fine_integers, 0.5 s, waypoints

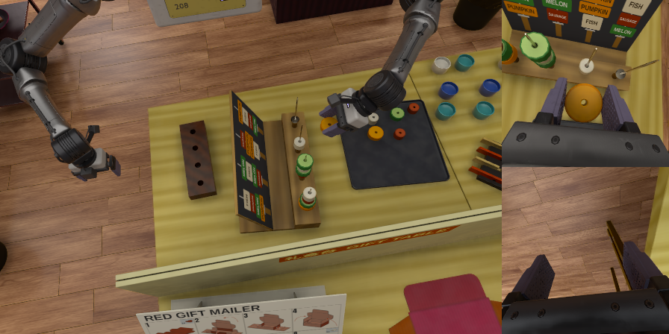R 376 -413 88, 0 0 -100, 0 100 0, 94. L 408 277 222, -5 -66 -75, -100 8 0, 48. Base. Camera 877 36 1047, -41 1 -91, 15 99 -5
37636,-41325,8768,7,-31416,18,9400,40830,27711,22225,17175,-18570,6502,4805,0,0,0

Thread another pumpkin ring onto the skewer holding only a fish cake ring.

37638,-41314,8814,8,-31419,15,9400,39612,20651,25058,17142,-18551,6522,4277,18,4,-2
